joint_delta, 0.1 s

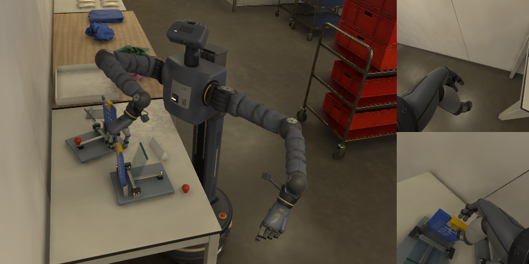R joints 115 2 -104 90 79 -91 110, 537 50 1039, 2 -1 -100, 91 -41 2, 28, tips 15 25 124, 24 67 125, 6 68 125, -10 41 58, -22 40 52. L joints 105 96 -107 65 116 -56 -15, 432 695 943, 9 -30 -95, -94 -33 1, 30, tips 15 -16 124, 15 -77 126, 7 -44 74, -10 -40 66, -22 -39 60. Torso joints 651. Base. Camera 1298 1094 1986, -64 -52 -56, -66 75 5

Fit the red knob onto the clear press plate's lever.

R512503513493511489485502t500500500i500502500m500502500r500499504l501499504 L500500500500500500500501t500500500i500500500m500500500r500500500l500500500 B500500500
